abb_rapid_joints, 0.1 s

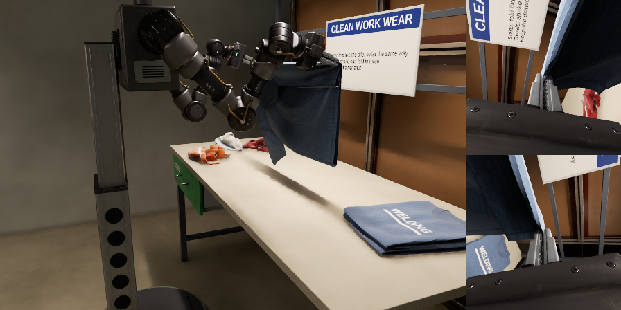R joints 40 -7 24 129 37 -101 30, 598 -387 1333, 94 0 -34, 34 0 94, 4. L joints 29 -4 4 135 -13 -94 -82, 593 252 1332, 94 1 -34, -34 -1 -94, 4. Torso joints 945. Base. Camera -141 -1445 1340, 33 91 -24, 94 -35 -1
T_ROB_R: MoveAbsJ [40.0,-6.8,23.7,129.1,36.8,-100.8,29.6], vmax, fine, tool0;
T_ROB_R: g_MoveTo 3.6;
T_ROB_L: MoveAbsJ [29.3,-3.7,4.0,134.7,-12.9,-93.7,-82.2], vmax, fine, tool0;
T_ROB_L: g_MoveTo 4.1;
Set_torso [945.0];
Set_base [0.0,0.0,0.0];

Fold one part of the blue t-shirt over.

T_ROB_R: MoveAbsJ [42.6,-6.0,23.1,129.4,36.5,-101.5,31.0], vmax, fine, tool0;
T_ROB_R: g_MoveTo 1.9;
T_ROB_L: MoveAbsJ [32.4,-3.9,4.0,135.0,-12.1,-94.3,-83.2], vmax, fine, tool0;
T_ROB_L: g_MoveTo 1.8;
